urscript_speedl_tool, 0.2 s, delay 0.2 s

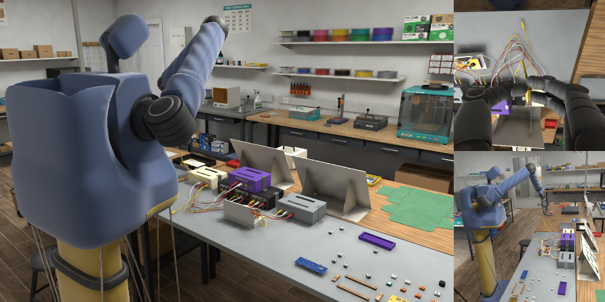R -249 545 1868, 14 99 7, -70 5 71, 0, tips 0 -15 159, 15 4 160, -15 12 160. Base. Camera 890, 0 30 95, 100 1 0

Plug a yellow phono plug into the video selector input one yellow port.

speedl(in_tool([0.005, -0.002, -0.003, 0.00, 0.00, 0.00]), a=5)
rq_move(255)
set_thumb([0.000, 0.000, 0.000])
set_index([0.000, 0.000, 0.000])
set_middle([0.000, 0.000, 0.000])
set_base([0.000, 0.000, 0.00])
